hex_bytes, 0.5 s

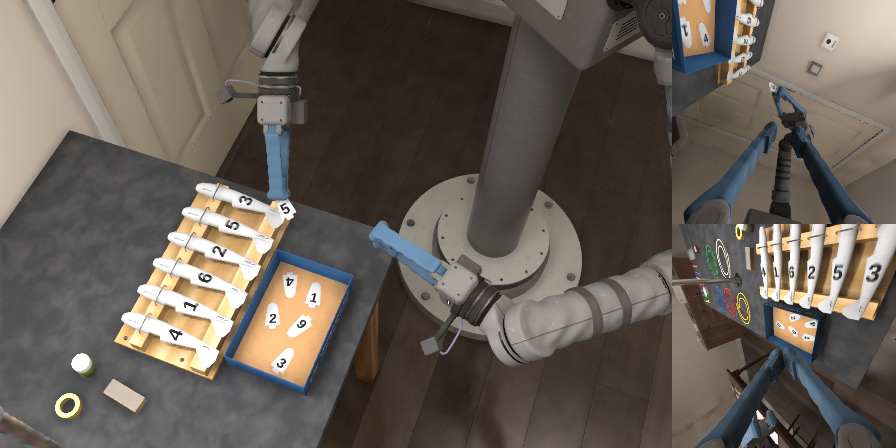R -145 1011 634, -5 71 -70, 10 70 71, 0. L 25 982 529, -77 -1 64, -14 -97 -18, 22. Camera 1217, -4 87 49, 100 5 0

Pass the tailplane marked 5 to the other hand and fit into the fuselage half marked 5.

92B8728A4492A9A832FFF800800801800800800D28
